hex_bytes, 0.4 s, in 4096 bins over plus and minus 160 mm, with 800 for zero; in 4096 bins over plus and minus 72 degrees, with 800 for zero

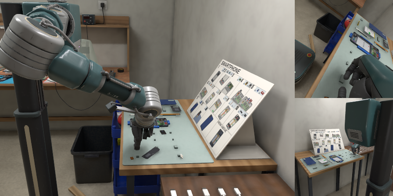R -28 428 711, -7 100 -3, -6 2 100, 8, tips 18 30 106, 18 63 108, 6 43 74, -10 40 66, -22 39 60. Base. Camera 1306, 1 33 94, 100 -2 0

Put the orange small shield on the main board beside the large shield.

8836BD8E87E47EC6DDE97800800800800800800800800800800800800800800800800800800
